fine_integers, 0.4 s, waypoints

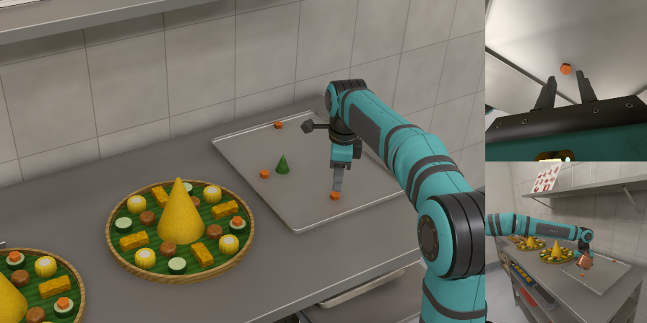R 667 -124 57, 0 0 -100, 86 -50 0, 36. Base. Camera -423 566 1023, 75 -31 -58, -37 -93 2
66698,-12407,5691,27217,15664,7,3579,0,0,0

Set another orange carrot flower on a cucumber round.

66718,-12378,2210,27222,15667,7,3279,-18,14,0
